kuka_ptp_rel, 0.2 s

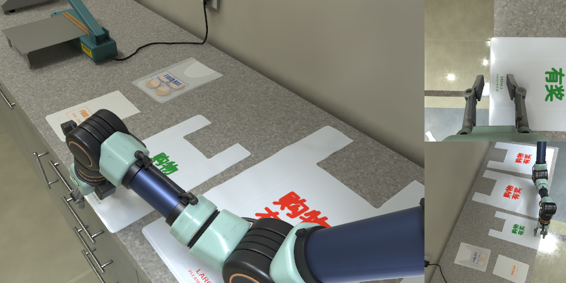R joints -18 32 81 -7 -86 14, 592 160 18, 45 2 -89, 5 -100 1, 46. Torso joints 296. Camera 31 307 608, 59 -48 -65, -63 -78 0

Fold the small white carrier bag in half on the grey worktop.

PTP_REL {A1 -1.28, A2 0.78, A3 -1.35, A4 -0.56, A5 0.43, A6 1.25}
GRIP(45.5)
